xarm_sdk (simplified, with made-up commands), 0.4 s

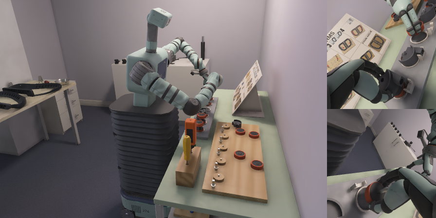R 361 107 74, 0 0 -100, -50 87 0, 43, tips 13 12 105, 20 67 105, 5 67 105. L 353 300 91, 0 -1 -100, -91 41 0, 34, tips 13 -16 104, 20 -62 105, 5 -62 105. Base. Camera 542 -1339 661, -29 87 -40, 96 29 -5
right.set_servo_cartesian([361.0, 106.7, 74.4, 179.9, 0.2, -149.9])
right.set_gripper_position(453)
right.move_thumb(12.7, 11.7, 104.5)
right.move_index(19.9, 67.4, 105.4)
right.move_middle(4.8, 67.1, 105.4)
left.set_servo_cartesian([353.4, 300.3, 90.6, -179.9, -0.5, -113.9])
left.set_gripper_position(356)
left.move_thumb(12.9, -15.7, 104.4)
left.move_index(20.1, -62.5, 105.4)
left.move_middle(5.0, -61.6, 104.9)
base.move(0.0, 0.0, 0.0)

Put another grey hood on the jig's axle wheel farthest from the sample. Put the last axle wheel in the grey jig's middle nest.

right.set_servo_cartesian([361.7, 105.8, 50.8, 180.4, 0.1, -150.4])
right.set_gripper_position(295)
right.move_thumb(14.7, 32.7, 100.6)
right.move_index(18.8, 56.5, 104.2)
right.move_middle(4.8, 56.2, 103.1)
left.set_servo_cartesian([353.0, 300.6, 77.7, -179.6, -0.9, -113.4])
left.set_gripper_position(191)
left.move_thumb(13.9, -30.1, 101.4)
left.move_index(18.9, -54.0, 103.1)
left.move_middle(5.3, -55.4, 103.0)
base.move(0.0, -0.1, 0.0)
